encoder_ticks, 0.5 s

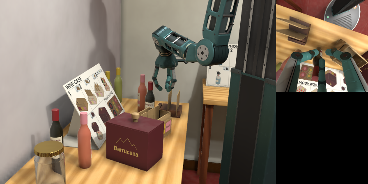R joints 79 2 102 -34 -82 -122, 86 -347 169, 0 1 -100, 75 66 0, 24, tips 0 -20 152, 18 10 153, -18 10 152. Torso joints 839. Base. Camera 760 811 537, -41 -87 -28, -91 42 2
2945,2068,3203,1660,1110,657,24,0,-20,152,18,10,153,-18,10,152,839,0,0,2048

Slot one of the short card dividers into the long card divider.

3077,2242,2914,1633,1177,768,23,0,-20,152,18,10,153,-17,10,152,839,0,0,2048
